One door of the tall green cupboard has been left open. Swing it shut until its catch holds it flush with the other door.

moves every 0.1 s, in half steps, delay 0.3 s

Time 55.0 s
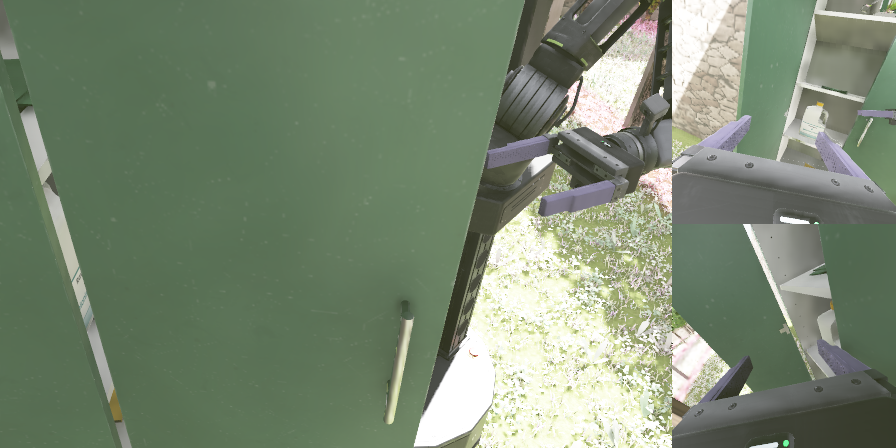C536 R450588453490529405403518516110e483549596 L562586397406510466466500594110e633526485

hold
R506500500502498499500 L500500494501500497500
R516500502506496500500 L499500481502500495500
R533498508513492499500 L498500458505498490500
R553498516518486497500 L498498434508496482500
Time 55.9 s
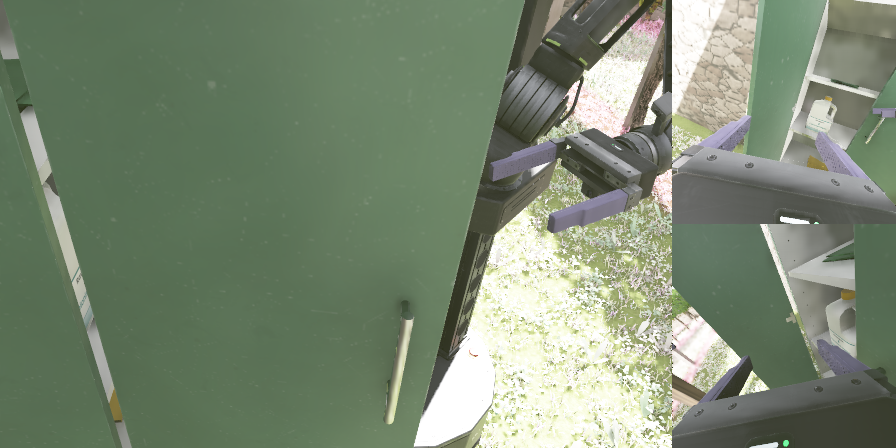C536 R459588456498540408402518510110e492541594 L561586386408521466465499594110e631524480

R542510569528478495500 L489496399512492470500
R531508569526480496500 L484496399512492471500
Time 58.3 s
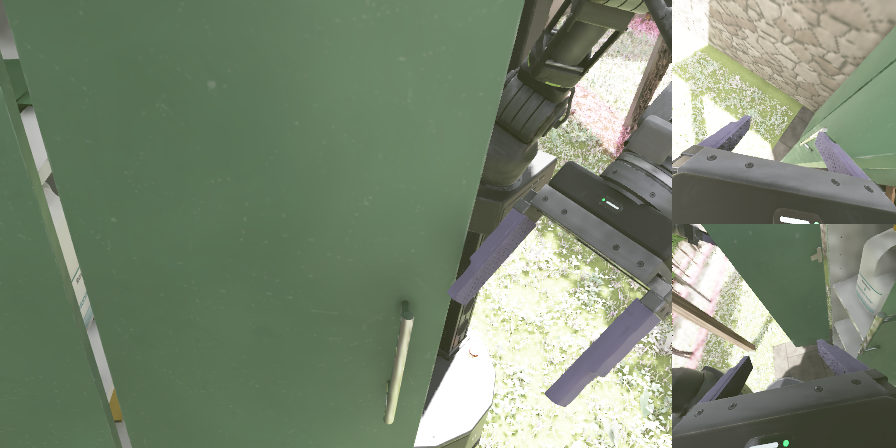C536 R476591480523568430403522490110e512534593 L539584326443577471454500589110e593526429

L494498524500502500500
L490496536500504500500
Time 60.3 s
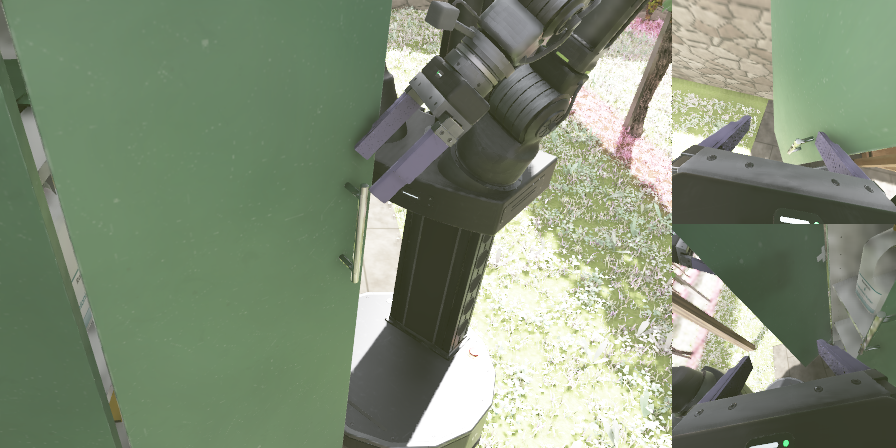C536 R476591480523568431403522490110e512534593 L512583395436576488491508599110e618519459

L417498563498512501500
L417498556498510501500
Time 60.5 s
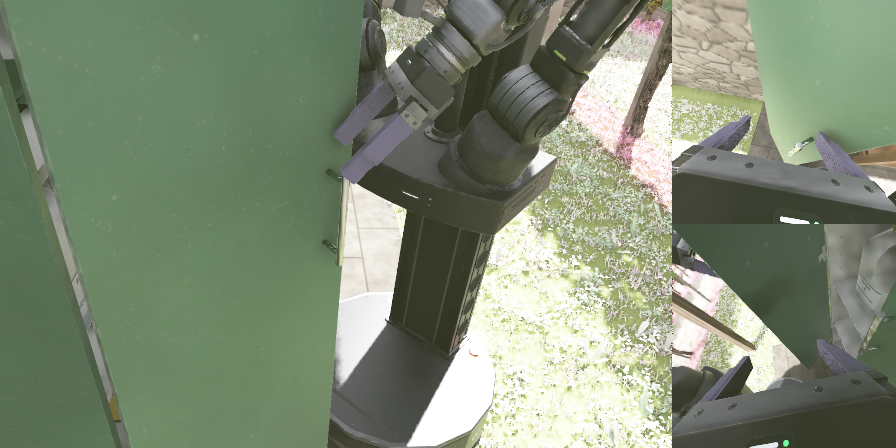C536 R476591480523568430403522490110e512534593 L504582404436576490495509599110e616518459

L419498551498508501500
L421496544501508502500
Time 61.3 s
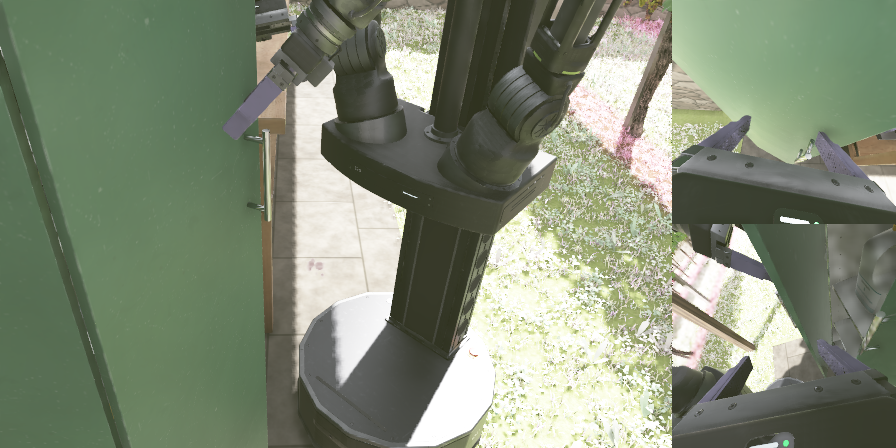C536 R476591480523568430403522490110e512534593 L468582426435576497509511599110e594516449

L442498512
L447498508500502500500
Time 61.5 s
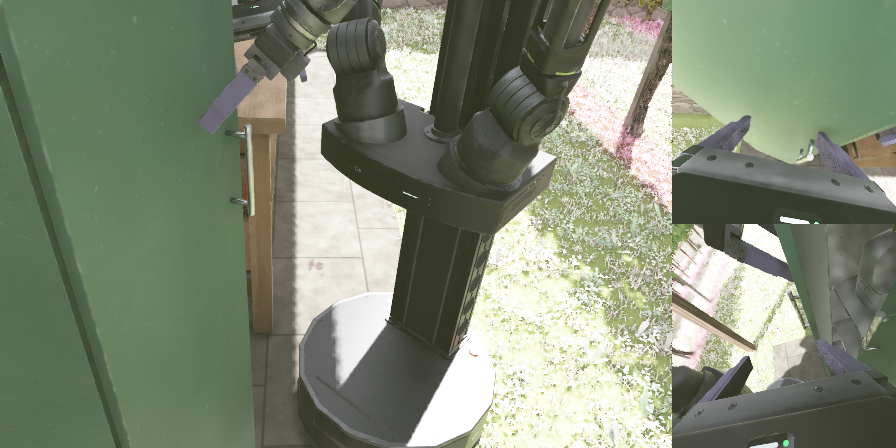C536 R476591480523568430403522490110e512534593 L460582429436576498511512599110e586517447

L451498506501504502500
L453498506499504503500
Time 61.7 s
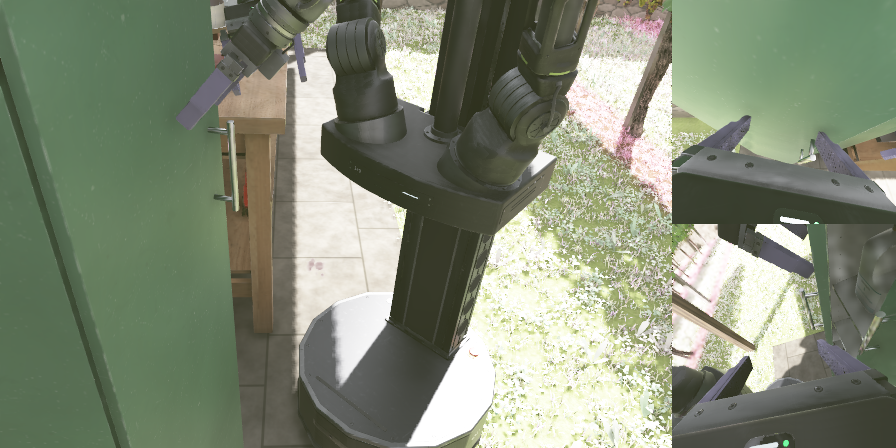C536 R476591480523568430403522490110e512534593 L453582431435576499513512598110e580518447

L459498505
L469498503
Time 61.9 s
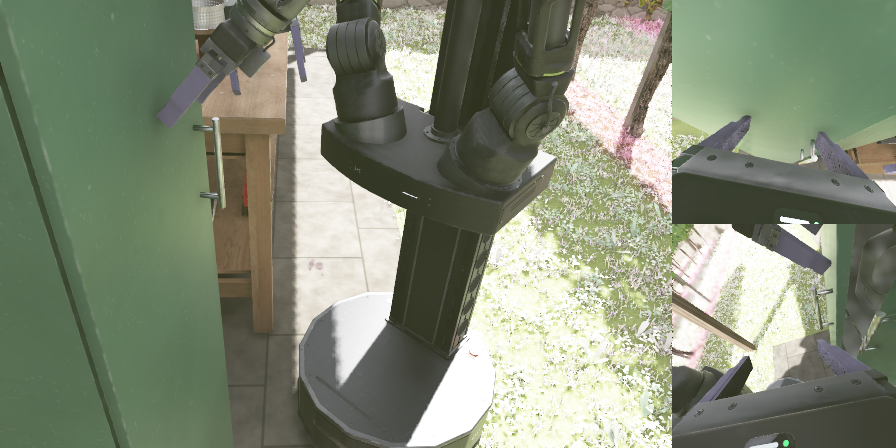C536 R476591480523568430403522490110e512534593 L447582432436576499513512598110e574519446

L481498501
L492498501
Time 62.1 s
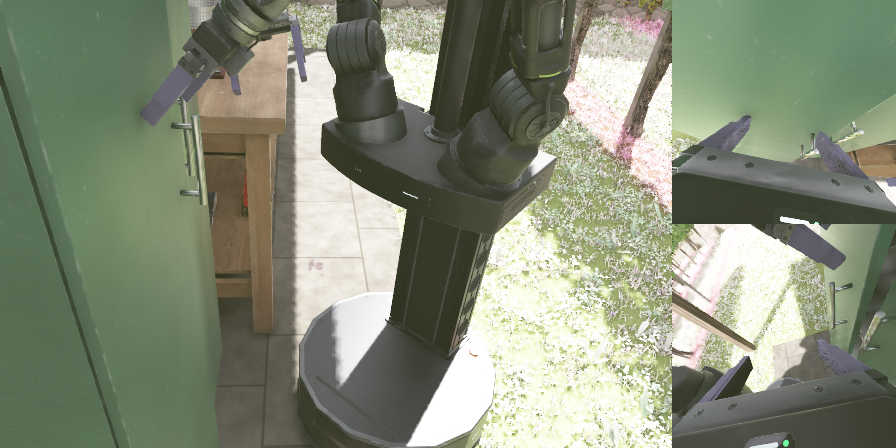C536 R476591480523568430403522490110e512534593 L441582432435576500515512598110e569521446

L498498501501502502500
hold
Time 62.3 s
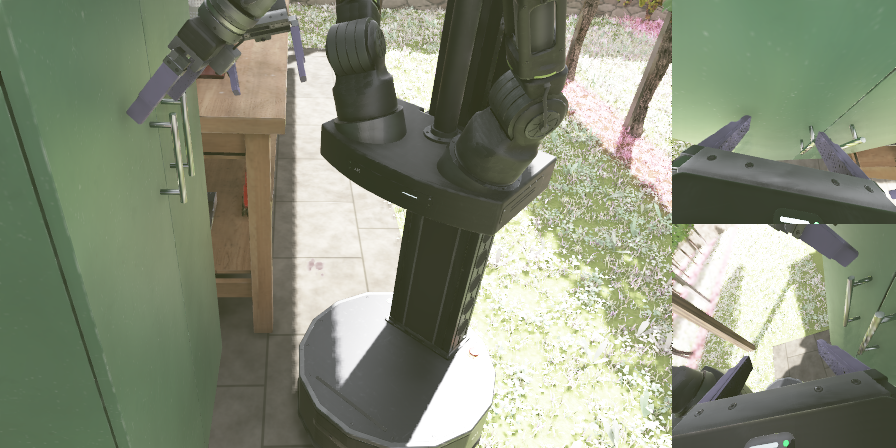C536 R476591480523568430403522490110e512534593 L437582433435576500515512598110e565522446

hold
L509498501
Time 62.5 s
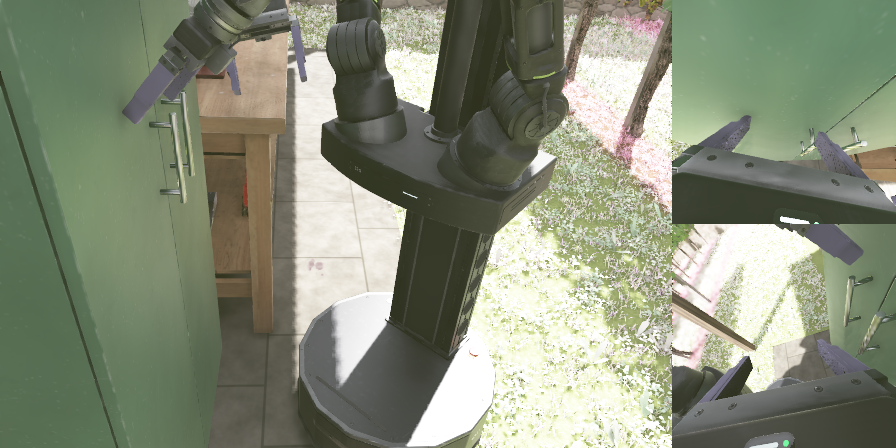C536 R476591480523568430403522490110e512534593 L437582433435576500514513598110e564523446

L525498503
L554498507
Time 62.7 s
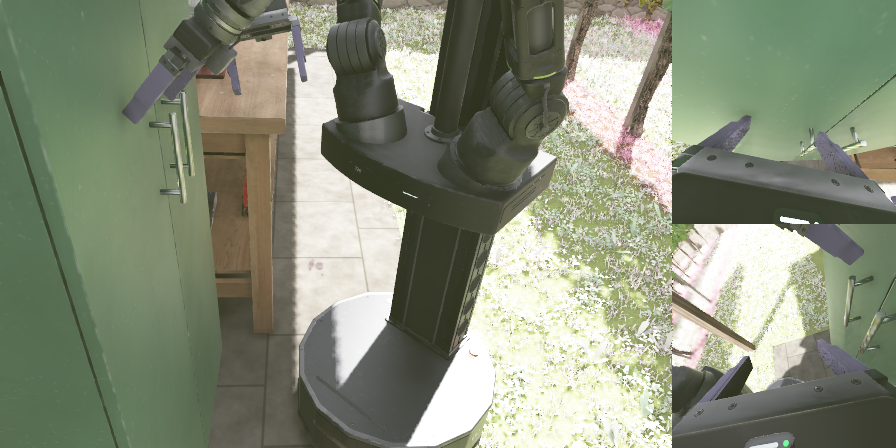C536 R476591480523568430403522490110e512534593 L437582433435576500515512598110e564523446

L577498511
L591498514
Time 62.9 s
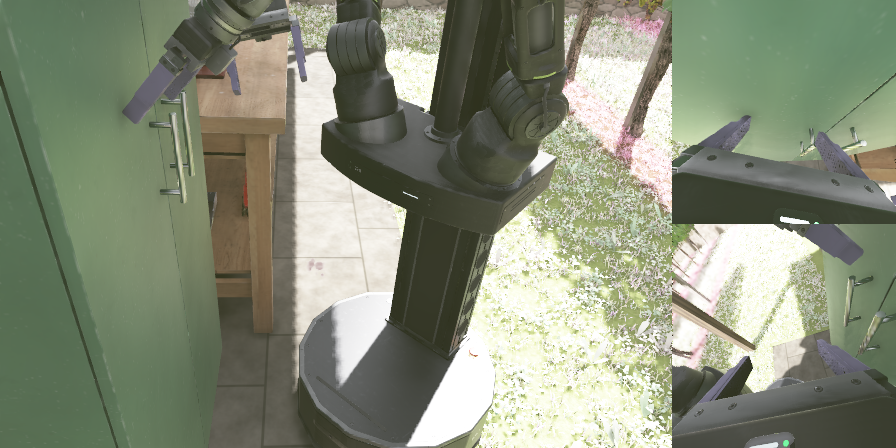C536 R476591480523568430403522490110e512534593 L437582433435576500515512598110e565522446

L595500517
L591500518
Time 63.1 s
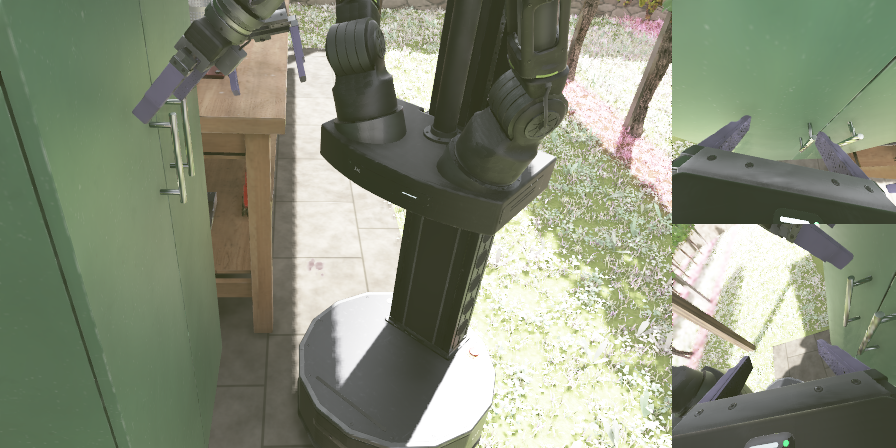C536 R476591480523568430403523490110e512534593 L442582434435576501515512598110e570520446

L583500515
L560500511
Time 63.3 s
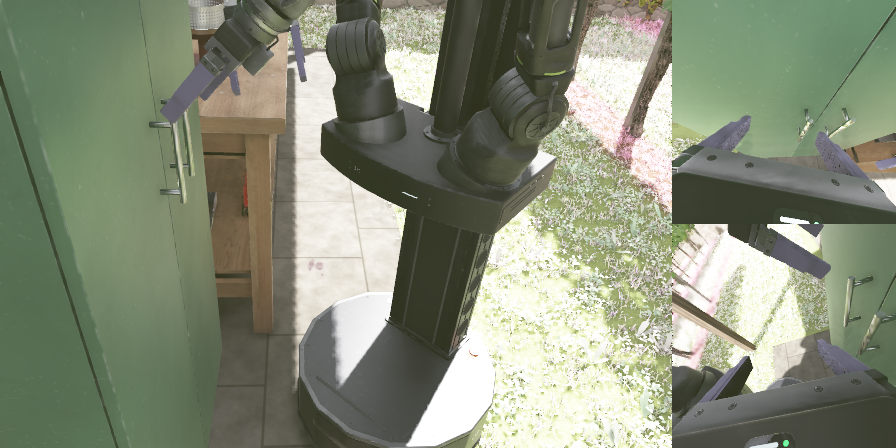C536 R476591480523568430403523490110e512534593 L452582435434575501515513598110e579518447

L537500507
L518500502
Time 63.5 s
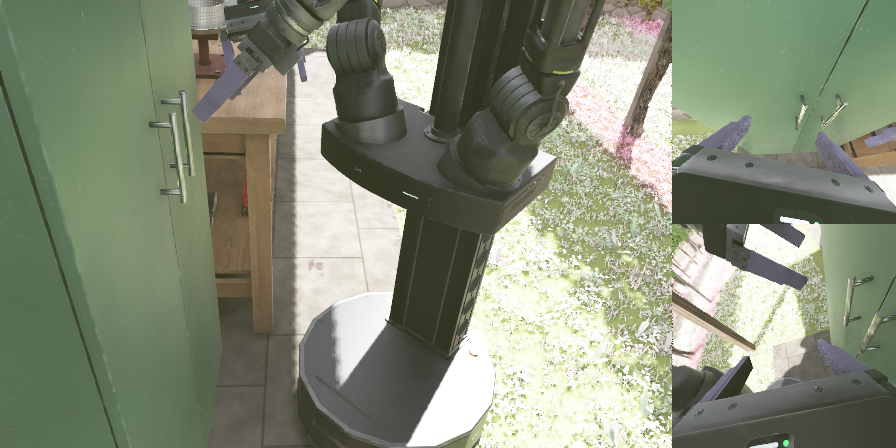C536 R476591480523568430403523490110e512534593 L462582437434575501515513598110e589516449

L506500500
hold
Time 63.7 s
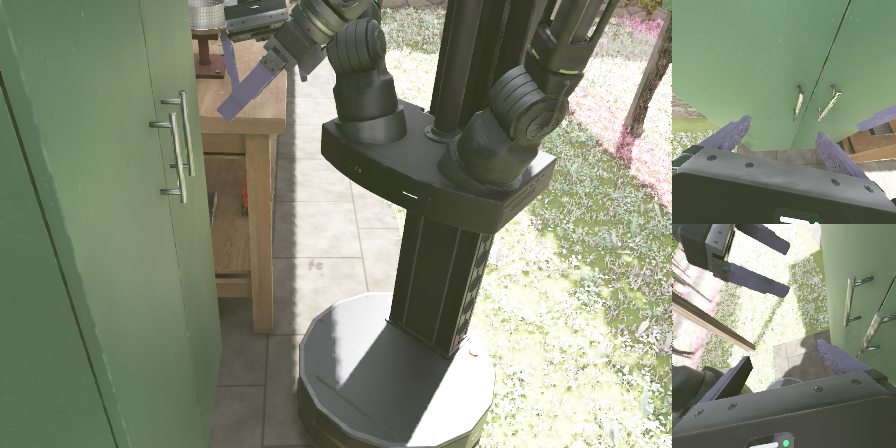C536 R476591480523568430403522490110e512534593 L469582438434575501515513598110e596516451

hold
hold
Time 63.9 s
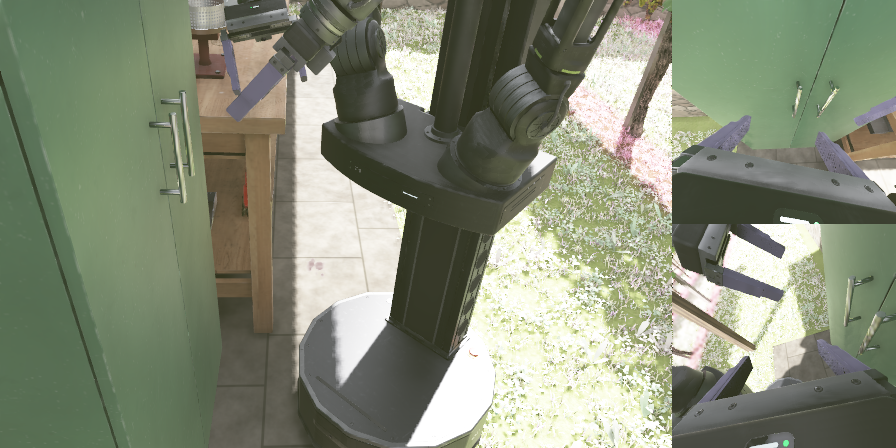C536 R476591480523568430403522490110e512534593 L471582439434575501515512598110e598516452

hold
hold
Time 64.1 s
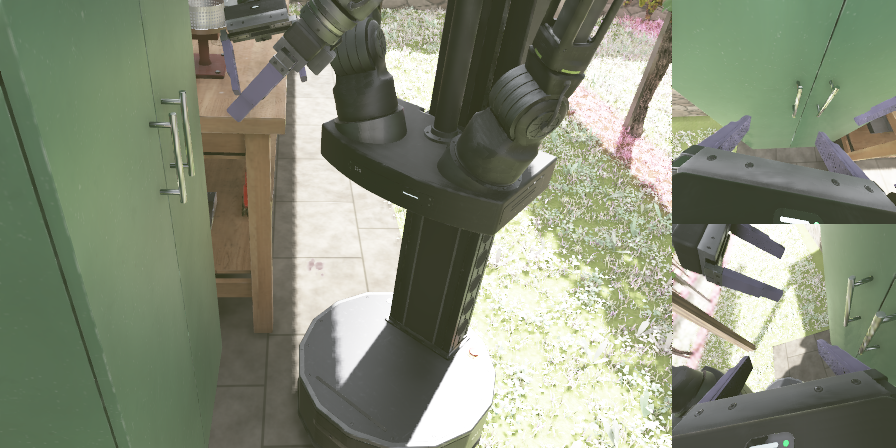C536 R476591480523568430403522490110e512534593 L471582438435576501516512598110e598516452

hold
hold
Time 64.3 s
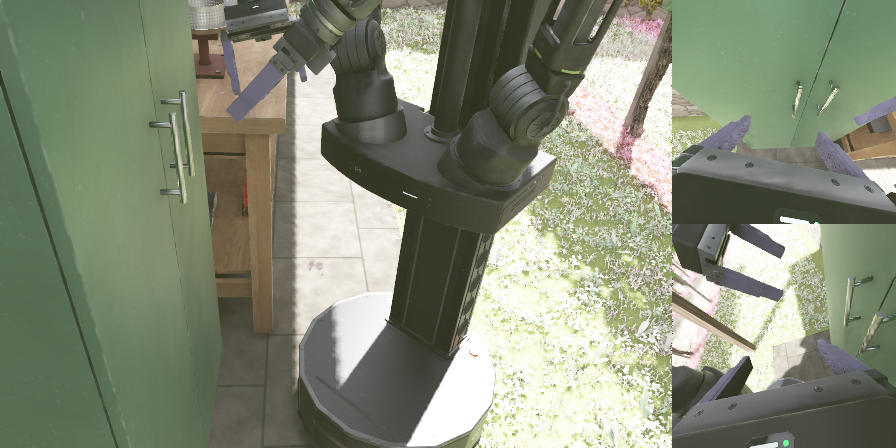C536 R476591480523568430403522490110e512534593 L471582439435576501516512598110e597516452

hold
hold
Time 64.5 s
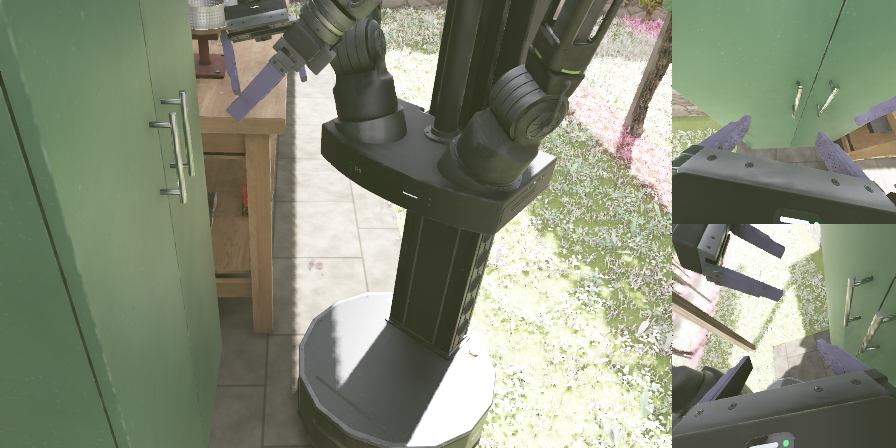C536 R476591480523568430403522490110e512534593 L471582439435576501516512598110e597516452

hold
hold
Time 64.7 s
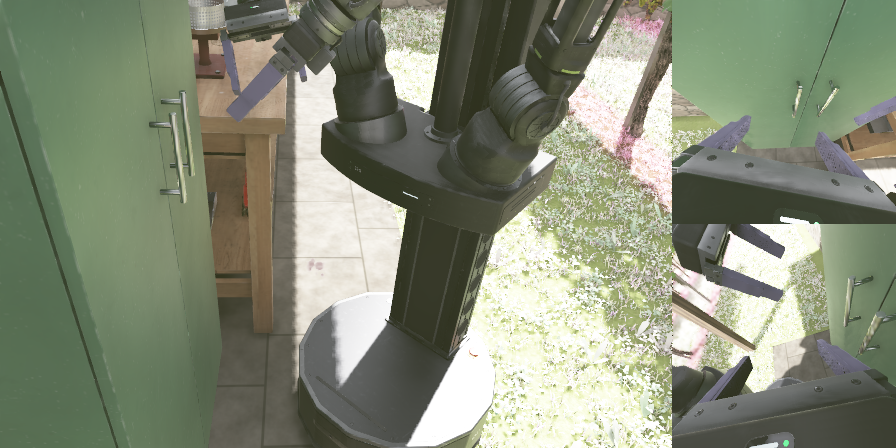C536 R476591480523568430403522490110e512534593 L471582439435576501516512598110e597516452

done
